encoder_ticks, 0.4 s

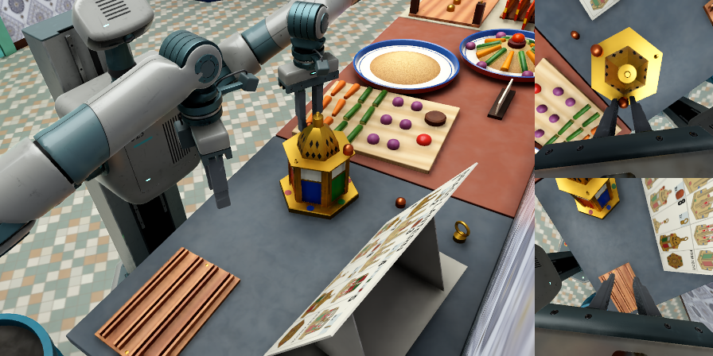R joints 124 29 -83 108 -54 102 23, 454 -98 240, 0 0 -100, 88 -47 0, 42. L joints 132 55 -99 132 -55 93 52, 386 254 151, 0 0 -100, -41 -91 0, 27. Torso joints 486. Base. Camera 939 -449 794, -53 52 -67, 75 66 -8
3454,2381,1106,3276,1432,3206,2306,42,3551,2673,920,3547,1420,3110,2636,27,486,0,0,2048

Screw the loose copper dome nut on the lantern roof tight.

3453,2381,1106,3277,1430,3205,2306,42,3566,2673,901,3550,1417,3100,2763,15,487,0,0,2048
